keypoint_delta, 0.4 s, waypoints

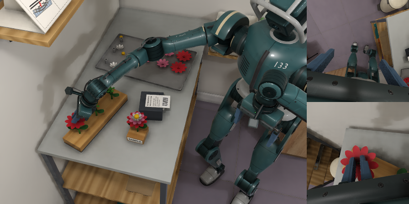R -336 1051 803, -56 83 -6, -11 -1 99, 12. L 307 797 561, 0 100 0, -69 0 73, 110. Base. Camera 1197, 0 76 65, 100 0 0

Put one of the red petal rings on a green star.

R500510499499499512502499488 L500500500 B500500500
